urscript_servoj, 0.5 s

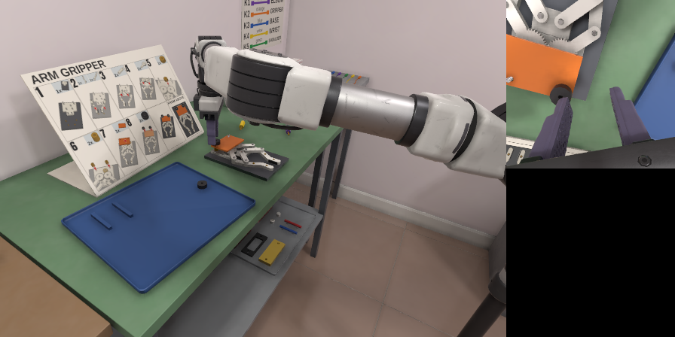R joints -26 98 98 73 80 85 105, 853 -103 82, 0 0 -100, -50 87 0, 40. Torso joints 628. Base. Camera 362 499 467, 43 -73 -53, -85 -53 4
servoj([-0.4589, 1.7089, 1.7129, 1.2671, 1.3978, 1.4786, 1.8277])
rq_move(162)
set_torso([0.628])
set_base([0.000, 0.000, 0.0000])

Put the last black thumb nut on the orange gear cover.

servoj([-0.5532, 1.7310, 1.7261, 1.3671, 1.3828, 1.4550, 1.4425])
